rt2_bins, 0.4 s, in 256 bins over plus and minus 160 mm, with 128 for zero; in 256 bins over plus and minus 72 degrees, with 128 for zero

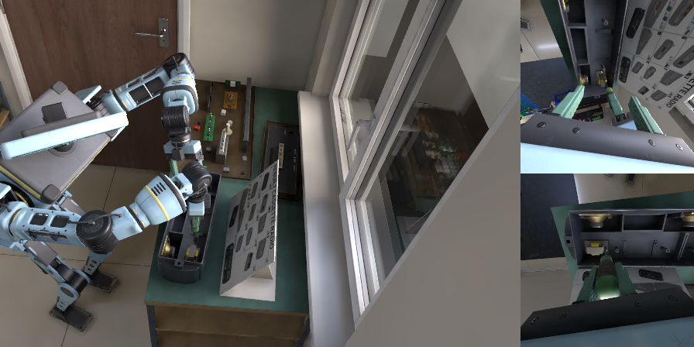R 575 36 221, 1 -2 -100, -47 88 -2, 30. L 499 136 289, 37 -30 -88, 93 11 36, 80. Base. Camera 943 -758 1461, -15 65 -75, 92 36 13

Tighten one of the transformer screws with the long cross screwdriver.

0 128 128 127 128 128 128 255 128 128 128 128 128 128 69 128 128 128
